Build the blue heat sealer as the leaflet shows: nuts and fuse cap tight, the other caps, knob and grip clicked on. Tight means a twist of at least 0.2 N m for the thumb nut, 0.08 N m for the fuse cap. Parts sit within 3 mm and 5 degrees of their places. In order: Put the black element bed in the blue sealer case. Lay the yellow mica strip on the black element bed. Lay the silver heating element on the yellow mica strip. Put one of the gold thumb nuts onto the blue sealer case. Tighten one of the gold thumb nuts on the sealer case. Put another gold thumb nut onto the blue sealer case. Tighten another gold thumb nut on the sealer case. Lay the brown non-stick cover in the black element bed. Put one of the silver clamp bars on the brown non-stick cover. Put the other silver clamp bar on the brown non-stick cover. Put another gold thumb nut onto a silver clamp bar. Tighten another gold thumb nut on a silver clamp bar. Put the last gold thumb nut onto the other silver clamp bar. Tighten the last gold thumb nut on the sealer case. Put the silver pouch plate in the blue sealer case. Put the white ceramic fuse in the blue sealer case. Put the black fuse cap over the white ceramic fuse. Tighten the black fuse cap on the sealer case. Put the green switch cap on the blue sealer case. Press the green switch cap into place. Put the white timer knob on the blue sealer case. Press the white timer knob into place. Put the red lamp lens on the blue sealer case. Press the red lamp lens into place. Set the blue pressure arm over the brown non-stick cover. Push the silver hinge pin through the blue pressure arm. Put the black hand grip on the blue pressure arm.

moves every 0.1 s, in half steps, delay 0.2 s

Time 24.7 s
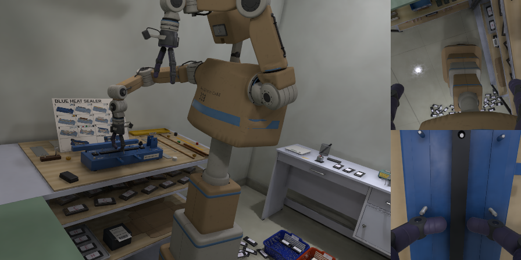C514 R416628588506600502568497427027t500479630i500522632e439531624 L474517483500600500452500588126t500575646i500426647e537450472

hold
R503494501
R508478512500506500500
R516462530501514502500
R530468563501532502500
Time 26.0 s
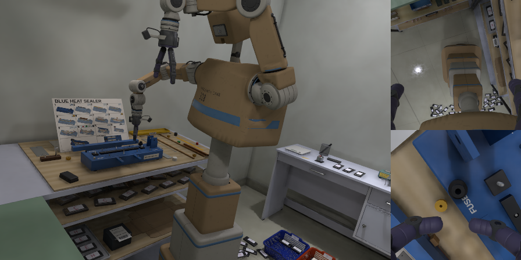C514 R433623631503600500502500400028t500477630i500522631e464519657 L475517483500600500452500588126t500575646i500426647e537450471

R550496611502554504500e563470533
R548496612502554504500e560478526
R546498609499554503500
R547510606499552503500
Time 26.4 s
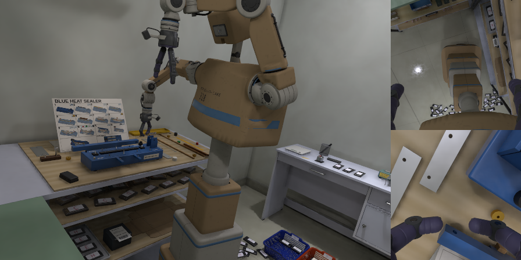C514 R442623655501600500462501408028t500477630i500522631e478512664 L475517483500600500452500588126t500575646i500426647e537451472

R541526593501546502500
R527540560501530502500
R513544525501512502500
R507528506
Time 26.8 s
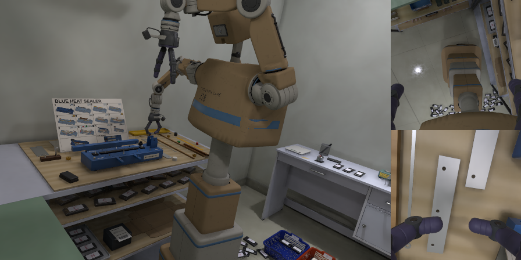C514 R450629674500600499434500424028t500477630i500522631e481512665 L475517483500600500452500588126t500575646i500426647e537451472

hold
hold
hold
R502496499
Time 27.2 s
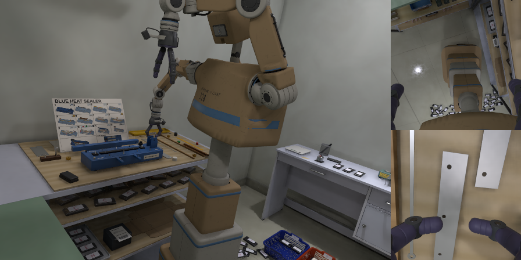C514 R450633675500600500434500425028t500477630i500522631e479514665 L474517483500600500452500588126t500575646i500426647e537451471

B493498497
B480495491
B466492485
B455490481
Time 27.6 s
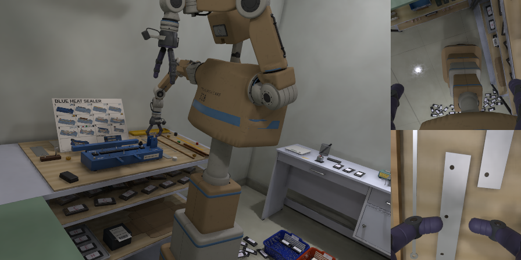C514 R454633678500600500433500426028t500477630i500522631e483514668 L475517485501600500453500588126t500575646i500426647e539450474

B446488477
B441486474
B440486474
B444487476
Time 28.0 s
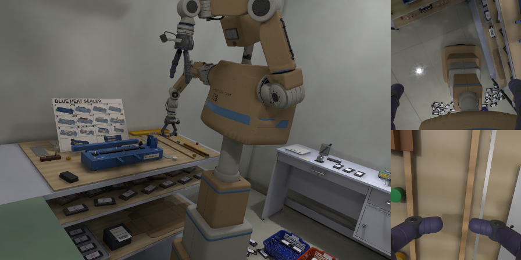C514 R481633699500600500428500431028t500477630i500522631e509514686 L491516506500600500459500591126t500575646i500426647e552450489

B453489480
B464491484
B478495490
B491498496
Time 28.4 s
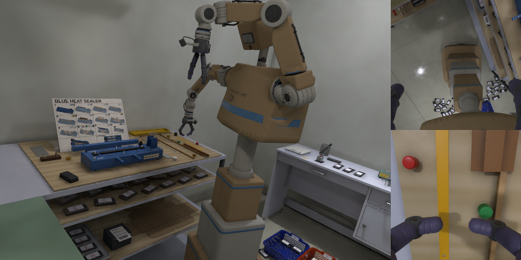C514 R507633716499600500424499435028t500477630i500522631e533514701 L505516523500600500465500594126t500575646i500426647e564451502

hold
hold
hold
hold
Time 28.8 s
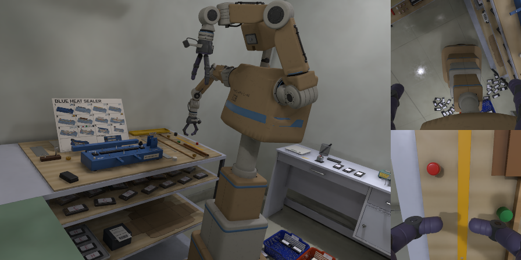C514 R509633717500600500424500436028t500477630i500522631e536514703 L505517524500600500465500594126t500575646i500426647e566451503

hold
hold
hold
hold
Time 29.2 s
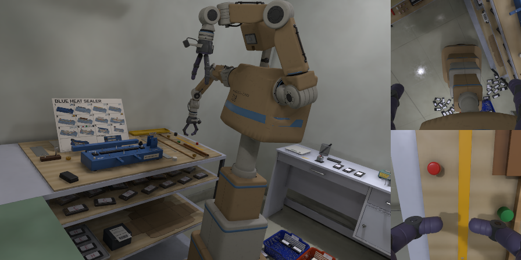C514 R510633718500600500424500436028t500477630i500522631e536514703 L506516524500600500465500594126t500575646i500426647e566451504

hold
R494522496500496500500
R488546492500494500500
R488554492500494500500
